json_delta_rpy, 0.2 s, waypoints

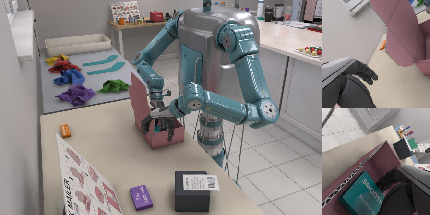R 322 52 27, 23 -1 -97, 1 100 -1, 70, tips 16 5 124, 20 91 126, 4 91 126. L 420 299 162, 13 -12 -98, -69 70 -17, 78, tips 15 -1 125, 21 -94 125, 4 -94 126. Base. Camera 745 1155 718, -33 -83 -44, -92 39 -3

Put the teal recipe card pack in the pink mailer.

{"right": {"position": {"x": -0.1, "y": 0.1, "z": -6.3}, "rotation": {"roll": 0.0, "pitch": -0.1, "yaw": 0.0}, "grip": 0.59, "thumb": {"thumb_x": 0.0, "thumb_y": 1.0, "thumb_z": 0.0}, "index": {"index_x": 0.0, "index_y": -0.5, "index_z": 0.0}, "middle": {"middle_x": 0.1, "middle_y": 0.0, "middle_z": 0.0}}, "left": {"position": {"x": 0.1, "y": 0.1, "z": -0.3}, "thumb": {"thumb_x": 0.2, "thumb_y": 0.0, "thumb_z": 0.0}, "index": {"index_x": 0.0, "index_y": -0.2, "index_z": 0.0}, "middle": {"middle_x": 0.0, "middle_y": 0.1, "middle_z": 0.0}}}
